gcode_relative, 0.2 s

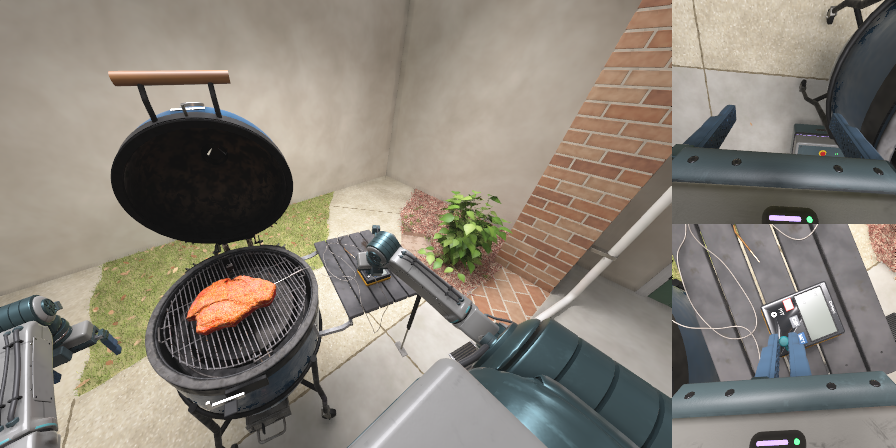R 511 -459 68, 39 -22 -89, -49 -87 0, 10. L 713 335 19, 0 0 -100, 0 -100 0, 110. Camera 127 -51 656, 67 -46 -58, -56 -83 0

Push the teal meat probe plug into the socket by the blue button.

T1 G91 G1 X1.1 Y-0.6 Z-3.6 A1.3 B1.9 C0.0 S0.0
